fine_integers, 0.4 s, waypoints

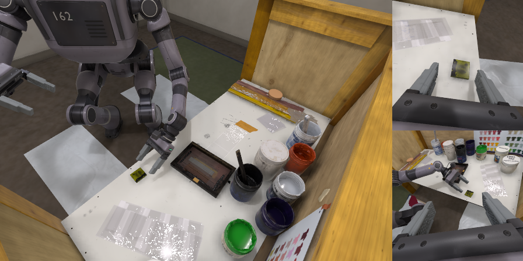R 439 -63 333, 16 85 -51, 98 -20 -3, 94. L 513 212 54, 55 -61 -57, -75 -66 0, 74. Camera 912 361 709, -65 7 -75, 7 100 3
43864,-6287,33346,-17791,-14251,-9854,9400,51279,21242,5413,22740,-10247,11903,7373

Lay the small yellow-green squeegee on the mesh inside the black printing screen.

43869,-6315,33349,-17790,-14245,-9861,9400,53104,17598,3502,22709,-10324,11902,7373
